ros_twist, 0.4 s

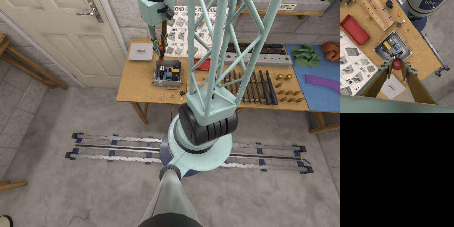R 461 -198 1057, 0 -1 -100, 10 99 -1, 28. Base. Head -45 69. Camera 20 170 1557, 26 -26 -93, -71 -71 0

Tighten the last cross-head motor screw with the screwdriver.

twist: {linear: {x: 0.014, y: 0.012, z: 0.000}, angular: {x: -0.01, y: 0.00, z: 1.53}}
gripper: {position: 0.000}
cmd_vel: {linear: {x: 0.000, y: 0.000}, angular: {z: 0.000}}
head: {pan: 0.00, tilt: 0.00}
